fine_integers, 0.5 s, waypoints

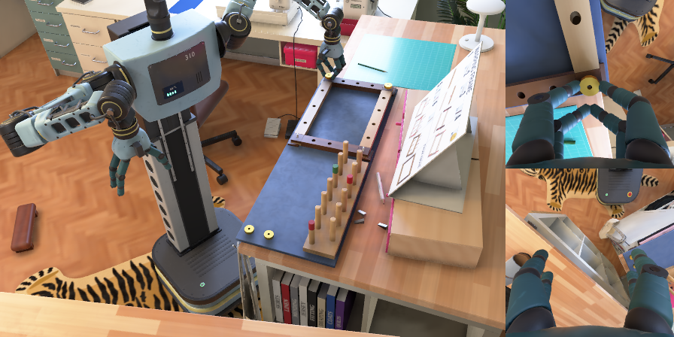R 401 -300 1218, 0 0 -100, 0 100 0, 112, tips 19 -66 131, 19 66 131, -19 66 131, -19 -66 131. L 145 606 970, 0 -1 -100, -96 -29 0, 21, tips 19 18 130, 19 -19 131, -19 -5 126, -19 6 126. Base. Camera 1314 -574 2049, -61 40 -69, 62 78 -9
40109,-29995,121779,-7,-31387,26,11170,1857,-6589,13114,1857,6577,13118,-1857,6574,13119,-1857,-6574,13120,14494,60614,96957,25208,-18638,65,2113,1879,1836,13002,1857,-1897,13076,-1857,-486,12594,-1857,639,12627,0,0,0

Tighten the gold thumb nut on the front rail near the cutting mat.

40094,-29986,121788,-4,-31392,14,11170,1857,-6583,13117,1857,6567,13123,-1857,6567,13123,-1857,-6567,13123,16219,60217,96936,13420,-28300,13,631,1884,700,12621,1857,57,12332,-1857,-31,12394,-1857,151,12437,-14,3,0
